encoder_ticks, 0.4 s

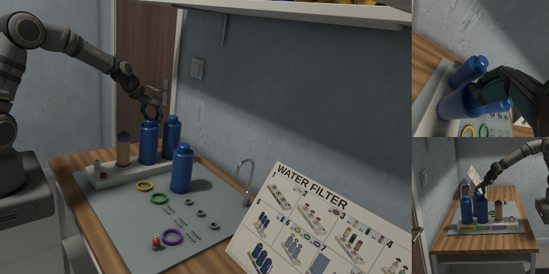R joints -40 23 -28 98 -23 34 56, 563 98 220, 1 0 -100, 92 -38 1, 9, tips 29 37 98, 19 55 104, 4 62 105. Torso joints 572. Base. Camera 66 -805 608, 61 69 -39, 78 -62 12
1591,2308,1735,3160,1786,2429,2685,9,29,37,98,19,55,104,4,62,105,572,0,0,2048

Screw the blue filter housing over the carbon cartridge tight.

1587,2302,1729,3166,1785,2444,2697,2,15,33,101,19,51,103,5,51,102,572,0,0,2048
